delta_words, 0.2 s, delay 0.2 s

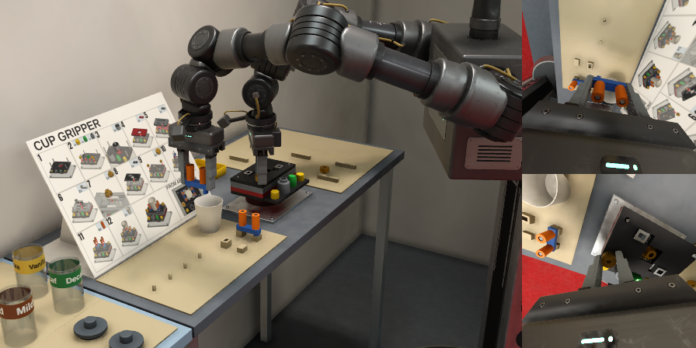R 0 634 1526, 1 100 0, -11 0 99, 24. L -134 578 1369, 0 100 0, -85 0 52, 55. Base. Camera 728, 0 38 92, 100 0 0

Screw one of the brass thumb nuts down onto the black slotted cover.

R left 1 up 1 ccw 18 open 15 L right 0 close 6 B500500500
